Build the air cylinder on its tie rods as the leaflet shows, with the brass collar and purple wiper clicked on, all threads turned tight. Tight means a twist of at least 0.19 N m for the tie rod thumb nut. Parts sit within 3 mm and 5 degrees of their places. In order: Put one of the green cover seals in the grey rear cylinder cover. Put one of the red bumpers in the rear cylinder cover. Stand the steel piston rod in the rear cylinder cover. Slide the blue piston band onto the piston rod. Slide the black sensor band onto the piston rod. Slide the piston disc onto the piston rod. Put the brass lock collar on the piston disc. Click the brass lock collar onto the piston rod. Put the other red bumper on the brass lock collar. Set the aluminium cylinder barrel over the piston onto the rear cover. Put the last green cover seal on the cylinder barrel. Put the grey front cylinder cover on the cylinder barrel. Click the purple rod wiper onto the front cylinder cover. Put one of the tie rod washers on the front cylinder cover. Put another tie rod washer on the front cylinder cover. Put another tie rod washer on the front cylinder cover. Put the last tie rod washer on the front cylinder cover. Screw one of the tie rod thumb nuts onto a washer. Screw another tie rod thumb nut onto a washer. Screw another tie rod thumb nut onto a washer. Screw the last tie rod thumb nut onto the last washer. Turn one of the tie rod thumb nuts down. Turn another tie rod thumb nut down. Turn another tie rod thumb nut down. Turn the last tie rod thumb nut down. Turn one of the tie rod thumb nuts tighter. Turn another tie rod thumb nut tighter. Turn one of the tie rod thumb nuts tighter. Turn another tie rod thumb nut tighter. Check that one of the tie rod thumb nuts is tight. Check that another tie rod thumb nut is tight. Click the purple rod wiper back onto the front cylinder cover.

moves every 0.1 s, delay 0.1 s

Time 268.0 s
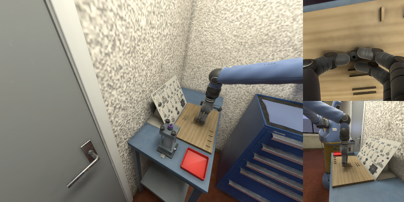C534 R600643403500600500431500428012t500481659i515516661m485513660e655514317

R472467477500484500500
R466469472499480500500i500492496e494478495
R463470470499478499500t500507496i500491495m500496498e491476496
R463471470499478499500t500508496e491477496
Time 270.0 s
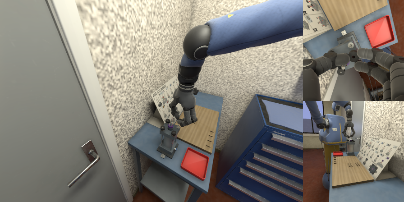C534 R539595353501600500549500413011t500481660i515516660m485513660e633473311

R499500500
R499507505
R499515509
R499516508
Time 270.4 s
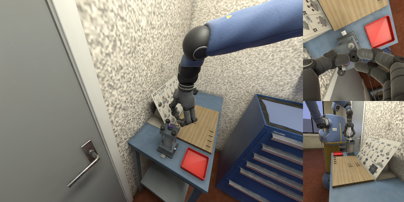C534 R539597355500600500549500413011t500481660i515516660m485513661e633476313

R499513503
R498509499
R498506497
hold
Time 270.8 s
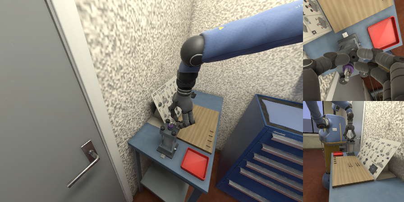C534 R539602356500600500549500413011t500481660i515516660m485513661e632478315

R499500499
hold
hold
R499503500t500508496i500491496m500498499
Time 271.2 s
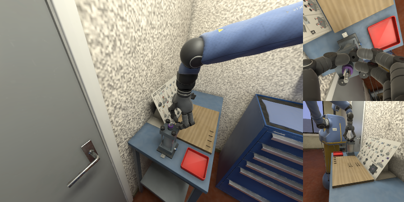C534 R539603356500600500549500413011t500481660i515516660m485513661e632479316

R499507500t500512493i500488493m500494497
R498507499t500516490i500485491m500491495
R498504499t500512493i500488494m500493497
Rt500504498i500496498m500498499
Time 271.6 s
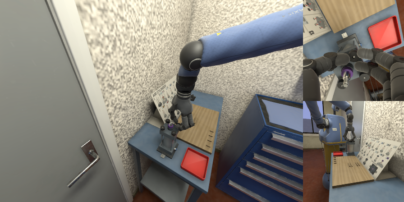C534 R539605356500600500549500413011t500481660i515516660m485513661e632480317

Rt500499500i500501500m500501500
Rt500497500i500502500m500502500
Rt500495501i500503500m500504500
Rt500495500i500504500m500505500
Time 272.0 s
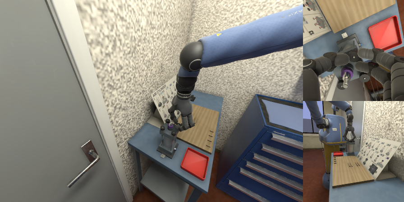C534 R539606356500600500549500413016t500478660i515518660m485515661e632480317

Ri500506500m500508500
Ri500503500
Rt500500499
Rm500501499
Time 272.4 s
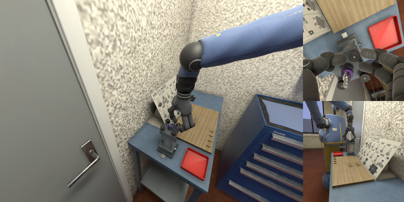C534 R539606356500600500549500413024t500476659i515522660m485522661e632480317

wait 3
R499488499e502493493
R499476499e503487487
R499472499e503487487
R498476499500500500500e503491490
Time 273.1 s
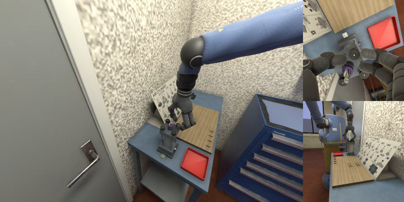C534 R539600356500600500549500413024t500476659i515522660m485522660e633476313

R498486499e502495494
R499495499
hold
hold
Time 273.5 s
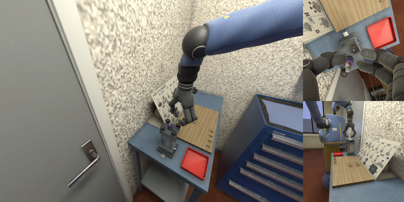C534 R539595356500600500549500413024t500476659i515522660m485522660e633474312

Ri500501501m500501501
Rt500493508i500508508m500508508
Rt500472519i500529518m500529518
Rt500450519i500545518m500546518
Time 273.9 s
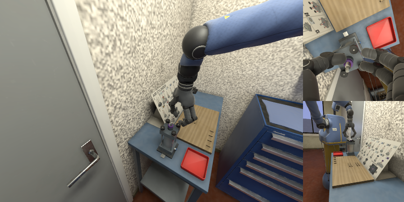C534 R539595356500600500549500413034t500471664i515528666m485528665e633474311

Rt500449510i500551510m500552510
Rt500465500i500535501
Rt500480496i500521497m500520497
Rt500490497i500511497m500510497
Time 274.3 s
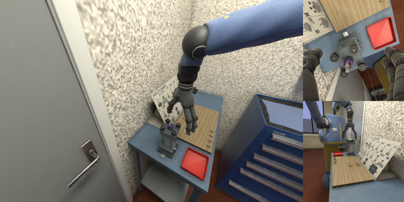C534 R539595356500600500549500413145t500415679i515582680m485583680e633474311

hold
hold
Ri500501500m500501500
R501499497501498501500
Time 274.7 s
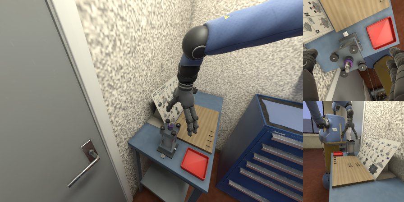C534 R539595356500600500549500413152t500408676i515591678m485590678e633474311

R508501491504493502500
R516505485508488505500e536507474
R523509480510484507500e549512463
R525512477510481509500e559524458
